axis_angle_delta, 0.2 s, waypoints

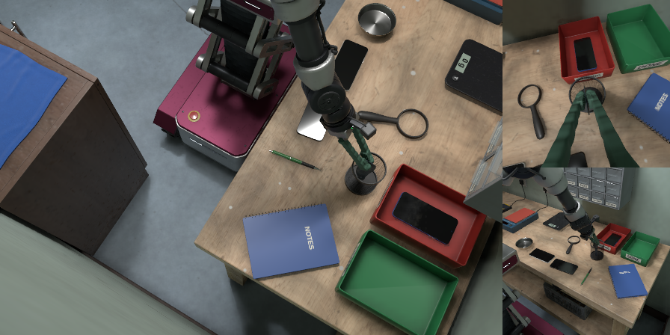R 369 534 117, -1 56 -83, 100 1 0, 0. Camera 840 489 1180, -29 -16 -94, -50 86 1

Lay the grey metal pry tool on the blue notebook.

position: 0.0 0.0 5.0; rotation: 0.98 -0.14 -0.14 0.9
